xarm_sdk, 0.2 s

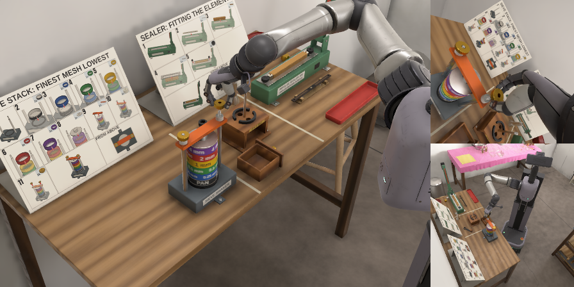R 477 -282 259, 0 -4 -100, 93 -38 1, 23, tips 12 21 104, 20 56 105, 5 57 106, -8 36 47. Base. Camera 396 790 1054, 6 -75 -65, -100 -9 1
arm.set_servo_cartesian([476.6, -282.3, 259.4, 179.4, 2.1, 67.8])
arm.set_gripper_position(247)
arm.move_thumb(11.8, 20.6, 104.1)
arm.move_index(19.7, 56.5, 104.9)
arm.move_middle(5.2, 56.8, 105.8)
arm.move_ring(-8.2, 35.7, 46.9)
base.move(0.0, 0.0, 0.0)

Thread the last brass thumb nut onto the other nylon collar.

arm.set_servo_cartesian([477.3, -282.0, 248.6, 179.2, 3.4, 67.7])
arm.set_gripper_position(89)
arm.move_thumb(12.1, 29.7, 102.1)
arm.move_index(19.6, 52.3, 103.9)
arm.move_middle(5.1, 51.5, 104.2)
arm.move_ring(-8.1, 34.9, 47.6)
